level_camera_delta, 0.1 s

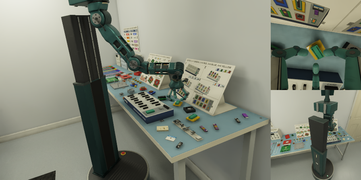R 226 474 1098, 0 100 0, 1 0 -100, 46, tips 0 -32 136, 27 15 137, -27 15 137. Base. Camera 509, -4 32 95, 99 11 0

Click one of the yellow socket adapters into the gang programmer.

R500501500t500500500i500500500m499500500
